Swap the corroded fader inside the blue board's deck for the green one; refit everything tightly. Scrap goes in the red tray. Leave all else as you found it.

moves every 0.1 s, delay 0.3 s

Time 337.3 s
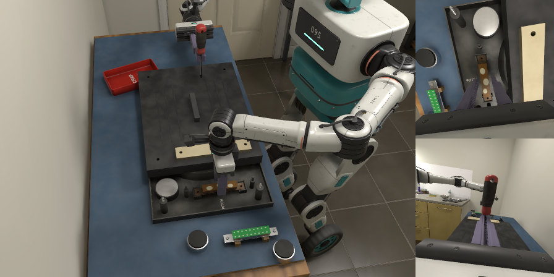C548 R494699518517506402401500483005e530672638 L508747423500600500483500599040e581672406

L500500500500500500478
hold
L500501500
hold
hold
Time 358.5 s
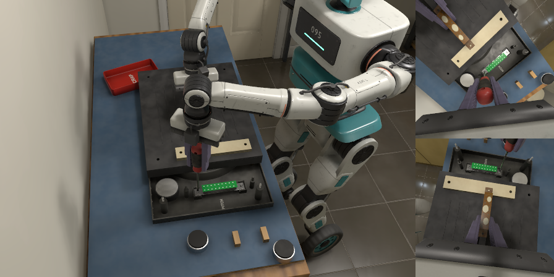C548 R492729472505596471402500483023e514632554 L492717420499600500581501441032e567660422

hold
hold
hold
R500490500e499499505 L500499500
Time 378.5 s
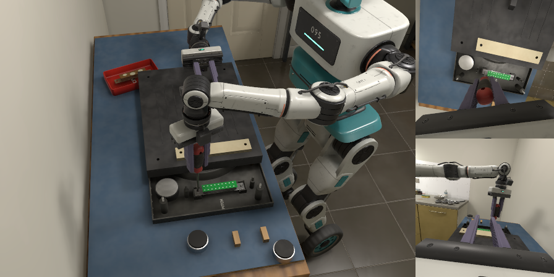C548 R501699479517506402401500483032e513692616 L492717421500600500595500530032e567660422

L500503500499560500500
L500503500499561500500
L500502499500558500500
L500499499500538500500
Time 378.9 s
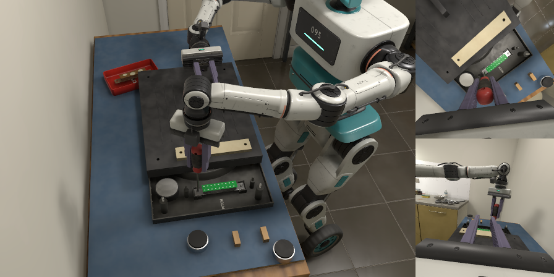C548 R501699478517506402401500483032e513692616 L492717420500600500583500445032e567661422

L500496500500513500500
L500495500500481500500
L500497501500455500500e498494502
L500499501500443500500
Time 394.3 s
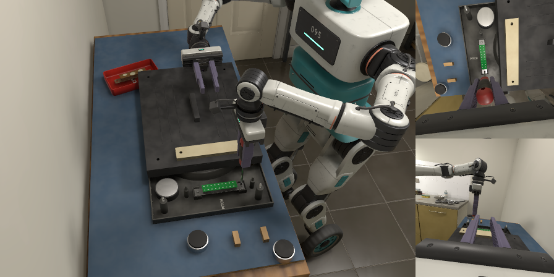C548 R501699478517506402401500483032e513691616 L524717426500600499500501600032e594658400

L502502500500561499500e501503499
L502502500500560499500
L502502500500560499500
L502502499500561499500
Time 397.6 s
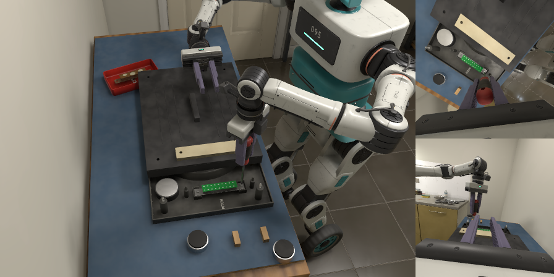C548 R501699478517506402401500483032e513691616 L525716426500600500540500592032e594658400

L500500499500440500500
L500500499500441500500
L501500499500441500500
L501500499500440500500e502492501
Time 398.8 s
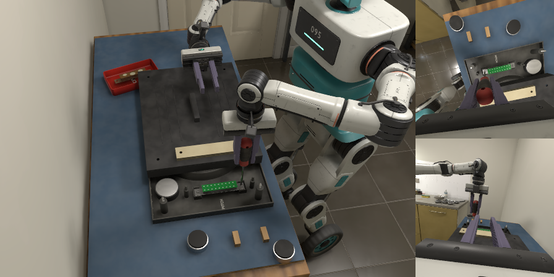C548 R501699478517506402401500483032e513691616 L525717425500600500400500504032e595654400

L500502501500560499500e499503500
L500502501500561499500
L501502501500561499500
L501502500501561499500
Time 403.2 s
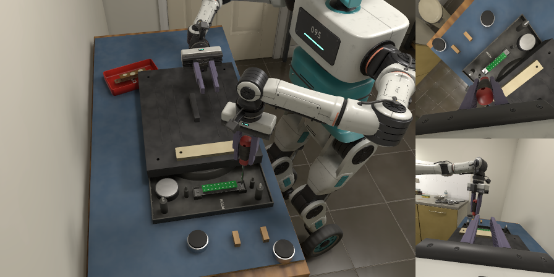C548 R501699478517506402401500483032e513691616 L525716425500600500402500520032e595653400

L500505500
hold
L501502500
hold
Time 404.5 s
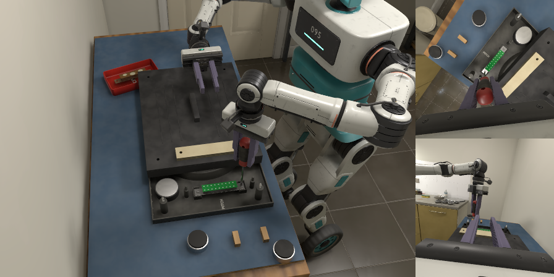C548 R501699478517506402401500483032e513691616 L524717426500600500430500571032e595656400

L501502501500561499500
L501502500500560499500
L501502500500560499500
L502502500500560499500
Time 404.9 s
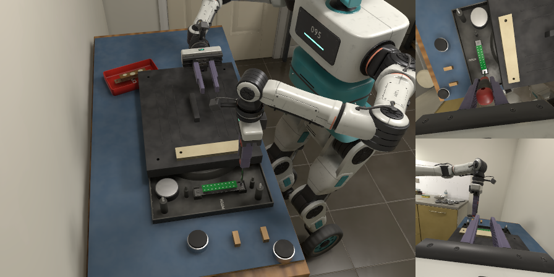C548 R501699478517506402401500483032e513691616 L524717426500600499512501599032e594657400

L502502500500561499500
L502502500500561499500e501503499
L502502499500560499500
L502502499500560499500
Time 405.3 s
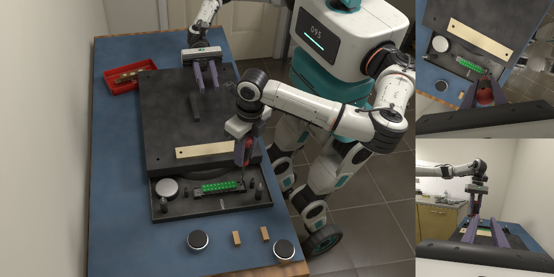C548 R501699478517506402401500483032e513691616 L525717426500600499585501553032e594660399

L501502499500560499500
L501502499500560499500
L501502499500561499500e499503500
L501502498500561499500
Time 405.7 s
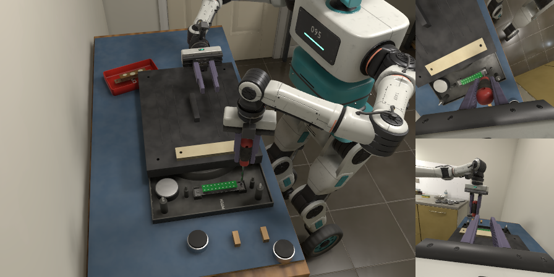C548 R501699478517506402401500483032e513691616 L525717426499600500594500467032e594661399

L501502498500560500500
L501502499500556500500
L500498499499536499500e499498501
L500495500499510499500
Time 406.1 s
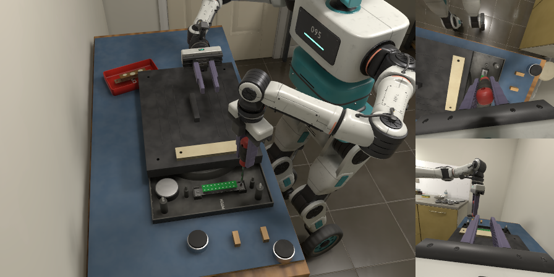C548 R501699478517506402401500483032e513691616 L525717426500600500533500406032e595663398

L500494500500478500500
L500497501500453500500
L500499501500442500500
L500500501500441500500e502494500
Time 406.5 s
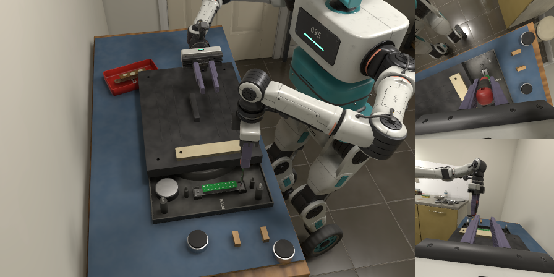C548 R501699478517506402401500483032e513692616 L525716426500600500498500400032e594662399

L499500501500441501500
L500500501500440500500
L499500501500440500500
L499499500500440500500
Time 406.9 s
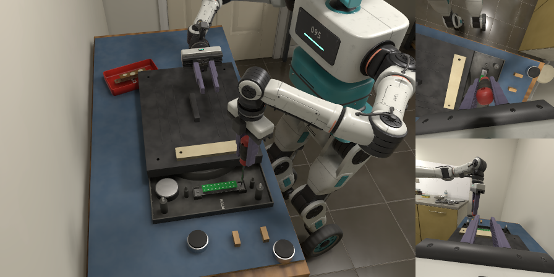C548 R501699478517506402401500483032e513691616 L525716426500600499574499432032e594660399

L499499500500441501500
L499500500500441501500e501493501
L499500500500440500500
L499500500500440500500
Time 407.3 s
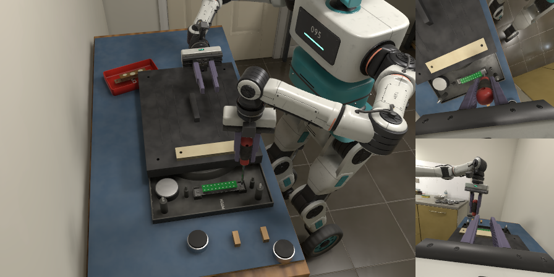C548 R501699478517506402401500483032e513691616 L525716426501600499599500515032e594659399

L499500500500441500500
L499500499500441500500
L500499499500440500500
L500499499500440501500e501493501
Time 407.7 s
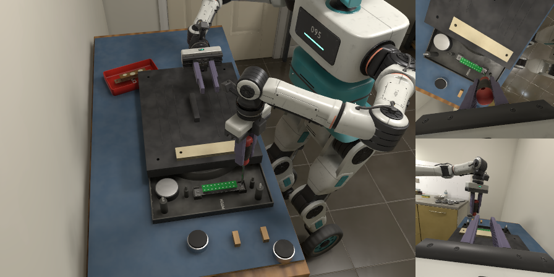C548 R501699478517506402401500483032e513691616 L525716426501600500550500586032e594657400

L500500499499440500500
L501500499500440500500
L500500499500441500500
L501499499500441500500
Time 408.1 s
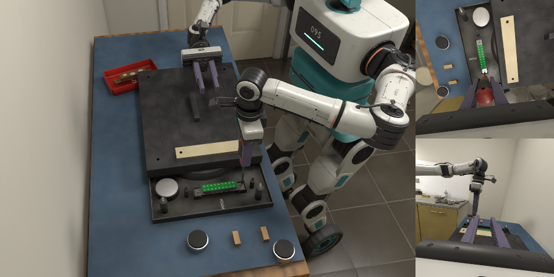C548 R501699478517506402401500483032e513692616 L524716426500600500464500593032e594655400

L501500499500440500500e502493501
L501501499500444500500
L500503500500465500500
L500507500500492500500
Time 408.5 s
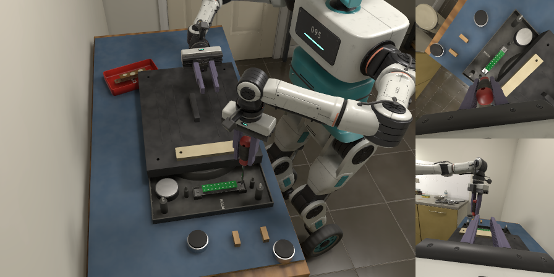C548 R501699478517506402401500483032e513691616 L525716425500600500405500531032e595653400

L500506500500523500500
L500502501500547500500
L500502501500558499500
L500502501500560499500
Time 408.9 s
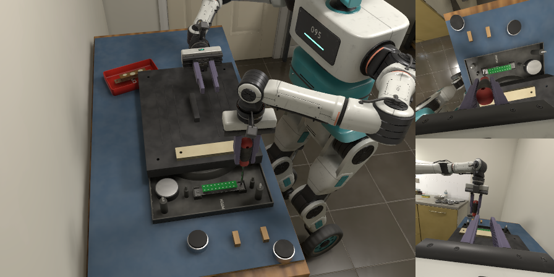C548 R501699478517506402401500483032e513691616 L525717425500600500400500496032e595653400

L500502501500561499500e499503500
L500502501500561500500
L501502501500561499500
L501502501500560499500
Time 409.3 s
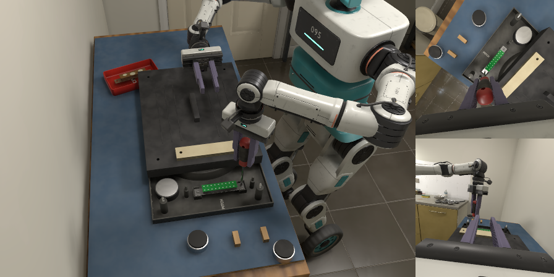C548 R501699478517506402401500483032e513692616 L524717426500600500430500571032e595655400

L501502501500560499500
L501502500501561499500
L502502500501561499500e500503499
L502502500500561499500
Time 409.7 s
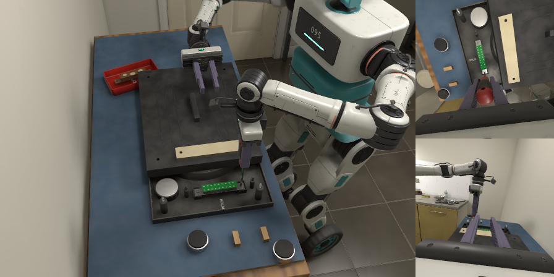C548 R501699478517506402401500483032e513692616 L524717426500600499511501599032e594657400

L502502500500561499500
L502502500500560499500
L502502499500560499500
L502502499500561499500e502501499
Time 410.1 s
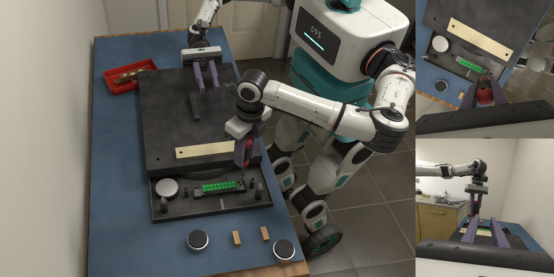C548 R501699479517506402401500483032e513691616 L525718426500600499585501553032e594659399

L502502499500561499500
L502502499500560499500
L501502499499560499500
L501502499500561499500
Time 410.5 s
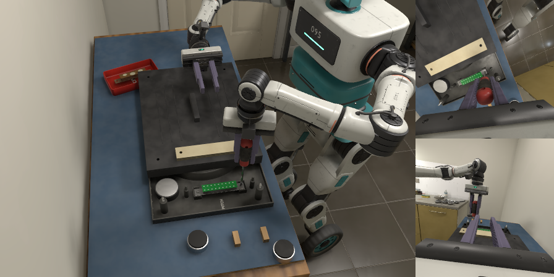C548 R501699478517506402401500483032e513691616 L525718426499600500594500467032e595660399

L501502498500561499500
L501502499500556500500
L501502499500535500500e500500500
L500502500500514499500
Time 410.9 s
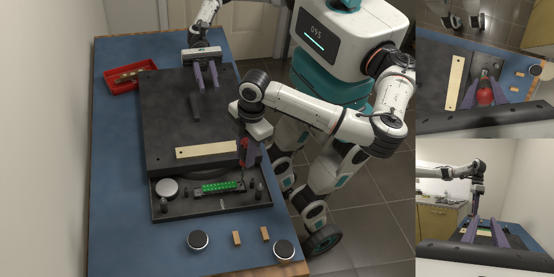C548 R501699478517506402401500483032e513691616 L525718426500600500533500406032e594662399

L500502500
hold
L501501500500500500500
L501498500
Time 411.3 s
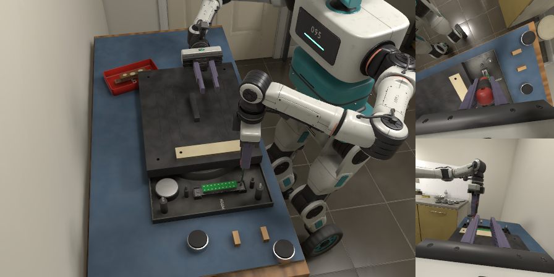C548 R501699478517506402401500483032e513692616 L525718426500600500491500400032e594662399

L500495500500496499500
L500494500500475499500
L500497501500453500500
L500500501500443500500
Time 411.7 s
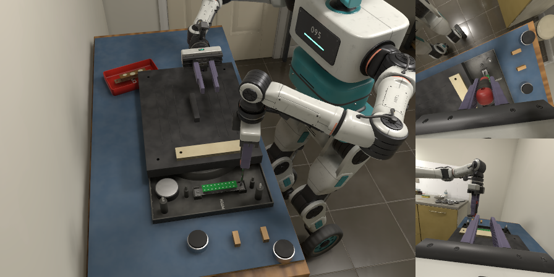C548 R501699478517506402401500483032e513692616 L525717426500600500492500400032e594662399

L500500501500441500500e502495500
L500500501500441500500
L500499501500441500500
L499500501500440500500
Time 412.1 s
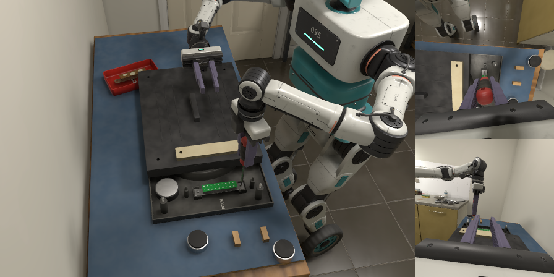C548 R501699478517506402401500483032e513691616 L525716426500600500557500418032e594660399

L498500500500440500500
L499500500500440500500e500494501
L499499500500440501500
L499499500499441501500
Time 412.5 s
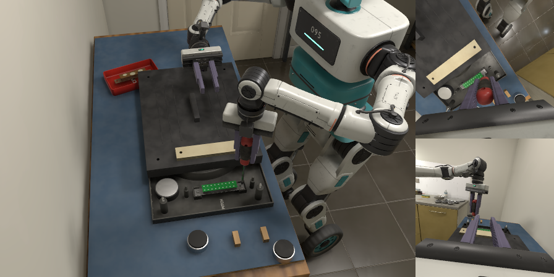C548 R501699478517506402401500483032e513691616 L525716426501600500600499493032e594659399

L499500500500441500500
L499500500500440500500
L500500499500440500500e502493501
L500500499500440500500
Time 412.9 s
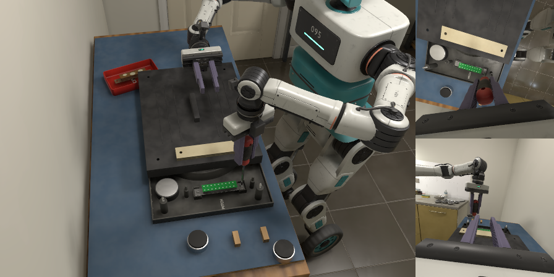C548 R501699478517506402401500483032e513691616 L525716426500600499568500573032e594657400

L499499499500440500500
L500500499500441500500
L500500499500441500500
L501499499499440500500e502493501
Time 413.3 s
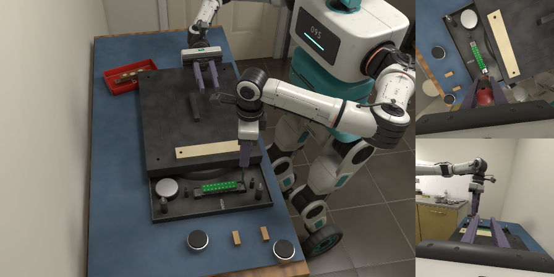C548 R501699478517506402401500483032e513691616 L524716426501600500485500599032e594655400

L501499499499440500500
L501500500500441500500
L500501500500445500500
L501504499500465500500
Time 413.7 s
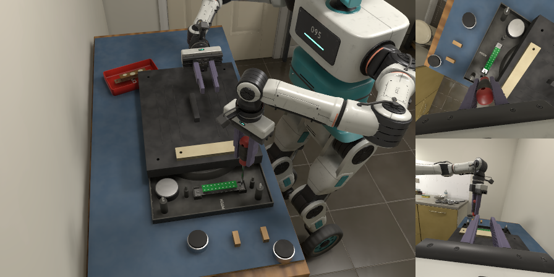C548 R501699478517506402401500483032e513691616 L525716425501600500414501551032e595653400

L501506500500487500500
L500505500
hold
hold
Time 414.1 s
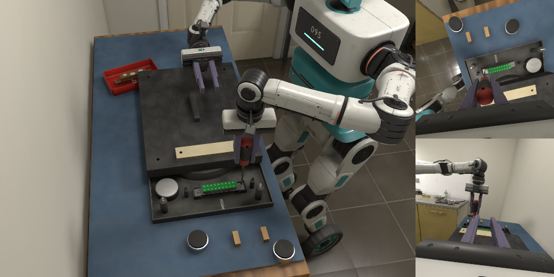C548 R501699478517506402401500483032e513691616 L525717425500600500401500489032e596653400

L500502500500524500500e500500500
L500502500500547500500
L500502501500555499500
L500502501500556499500
